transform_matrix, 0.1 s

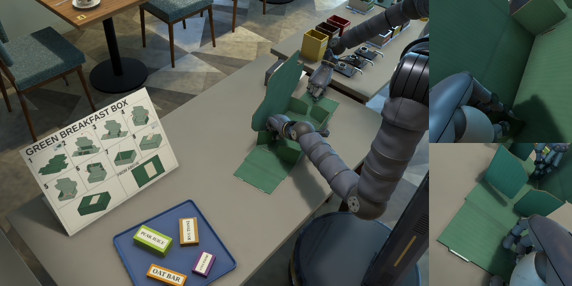R 412 -282 -2, 1 10 -100, 1 100 10, 26, tips 16 19 106, 16 75 108, 6 44 74, -10 40 66, -21 39 60. L 442 54 41, 36 0 -93, -66 71 -26, 0, tips 12 -39 123, 24 -51 126, 2 -51 124, -10 -43 56, -22 -42 51. Base. Camera 39 1020 1071, 39 -57 -72, -82 -57 0
right matrix: -1.000 0.010 0.007 0.412 0.011 0.995 0.098 -0.282 -0.006 0.098 -0.995 -0.002; gripper: 0.026; thumb: 0.016 0.019 0.106; index: 0.016 0.075 0.108; middle: 0.006 0.044 0.074; ring: -0.010 0.040 0.066; little: -0.021 0.039 0.060
left matrix: -0.659 -0.659 0.363 0.442 -0.708 0.706 -0.003 0.054 -0.254 -0.260 -0.932 0.041; gripper: 0.000; thumb: 0.012 -0.039 0.123; index: 0.024 -0.051 0.126; middle: 0.002 -0.051 0.124; ring: -0.010 -0.043 0.056; little: -0.022 -0.042 0.051
base: 0.000 0.000 0.000

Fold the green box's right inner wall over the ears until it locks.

right matrix: -1.000 0.008 0.000 0.414 0.008 0.994 0.105 -0.272 0.001 0.105 -0.994 -0.006; thumb: 0.016 0.018 0.107
left matrix: -0.669 -0.660 0.342 0.441 -0.702 0.712 0.001 0.056 -0.244 -0.239 -0.940 0.020; thumb: 0.019 -0.066 0.111; index: 0.018 -0.034 0.118; middle: 0.005 -0.039 0.117; little: -0.021 -0.041 0.051
base: 0.000 0.000 0.001
